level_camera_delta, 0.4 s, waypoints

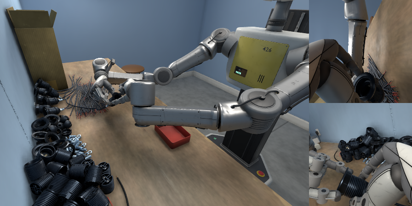R -169 375 625, 67 56 -48, -48 -16 -86, 17, tips 15 26 134, 17 71 135, 7 48 68, -11 46 60. L -140 352 620, -75 59 31, -27 16 -95, 33, tips 13 -15 134, 16 -82 136, 7 -47 74, -10 -43 65. Camera 455, 2 51 86, 100 -4 0

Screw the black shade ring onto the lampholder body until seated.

R500500500500500500485t504539485i506460480r500499500 L500501498426558529484t500492499i502510499m500500495r500499496
